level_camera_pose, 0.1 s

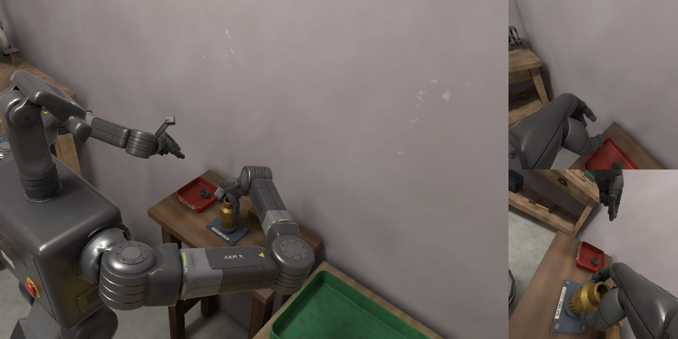R -4 944 957, 0 100 -1, -53 1 85, 48, tips 14 14 124, 24 76 125, 6 78 125, -9 41 57, -21 41 52. L -177 862 1123, 60 75 28, 43 0 -90, 15, tips 14 -26 124, 15 -68 126, 7 -43 74, -10 -40 66, -21 -39 60. Base. Camera 1040, 5 63 77, 100 -8 0
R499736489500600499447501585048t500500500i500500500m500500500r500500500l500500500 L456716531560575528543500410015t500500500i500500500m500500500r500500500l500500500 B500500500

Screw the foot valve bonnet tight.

R499736489500600499480501598033t505532492i498484497m500483495r499501499 Li499501500
